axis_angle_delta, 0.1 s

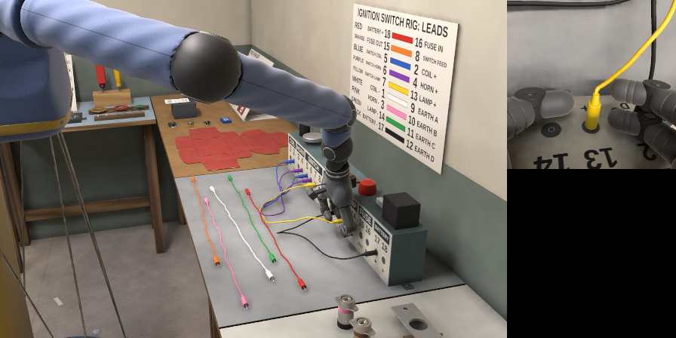R 833 -370 46, 16 25 -96, -5 97 24, 31, tips 0 -27 159, 15 26 160, -15 26 160. Base. Camera 274 -1563 737, 24 90 -37, 96 -27 -2

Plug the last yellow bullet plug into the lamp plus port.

position: 0.0 0.3 0.1; rotation: 0.98 -0.20 0.00 0.7; gripper: 5.1; thumb: 0.0 -0.7 0.0; index: 0.0 1.8 0.0; middle: 0.0 0.7 0.0
base: 0.0 0.0 0.0
